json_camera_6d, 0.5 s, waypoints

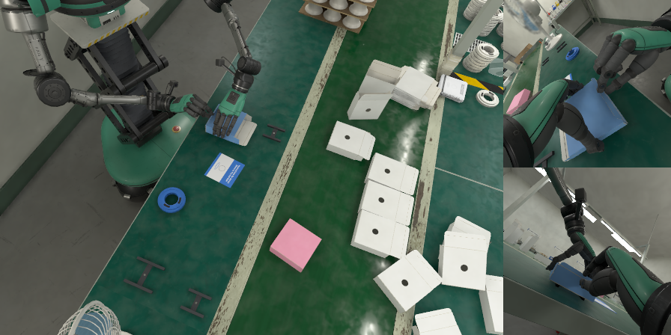R -153 -192 1252, 82 52 23, 43 -31 -84, 0, tips 15 37 124, 16 58 125, 6 44 74, -10 40 66, -21 39 59. L -96 -167 1261, -13 54 83, 47 -71 53, 96, tips 14 19 119, 20 -111 122, 4 -108 124, -13 -109 120, -28 -103 103. Base. Camera 1039, 6 -50 -86
{"right": {"position": [-0.153, -0.192, 1.252], "rotation": [0.371, -0.792, 0.485, 0.432, -0.315, -0.845], "gripper": 0.000, "thumb": [0.015, 0.037, 0.124], "index": [0.016, 0.058, 0.125], "middle": [0.006, 0.044, 0.074], "ring": [-0.010, 0.040, 0.066], "little": [-0.021, 0.039, 0.059]}, "left": {"position": [-0.096, -0.167, 1.261], "rotation": [-0.872, -0.463, 0.158, 0.470, -0.705, 0.530], "gripper": 0.096, "thumb": [0.014, 0.019, 0.119], "index": [0.020, -0.111, 0.122], "middle": [0.004, -0.108, 0.124], "ring": [-0.013, -0.109, 0.120], "little": [-0.028, -0.103, 0.103]}, "base": [0.000, 0.000, 0.000]}

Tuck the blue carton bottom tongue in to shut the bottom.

{"right": {"position": [-0.159, -0.190, 1.259], "rotation": [0.367, -0.790, 0.491, 0.571, -0.225, -0.790], "gripper": 0.000, "thumb": [0.015, 0.036, 0.124], "index": [0.016, 0.058, 0.125], "middle": [0.006, 0.043, 0.075], "ring": [-0.010, 0.040, 0.067], "little": [-0.021, 0.039, 0.059]}, "left": {"position": [-0.097, -0.166, 1.265], "rotation": [-0.871, -0.466, 0.156, 0.473, -0.709, 0.523], "gripper": 0.096, "thumb": [0.015, 0.016, 0.120], "index": [0.020, -0.102, 0.125], "middle": [0.004, -0.106, 0.124], "ring": [-0.013, -0.109, 0.120], "little": [-0.028, -0.104, 0.102]}, "base": [0.000, 0.000, 0.000]}
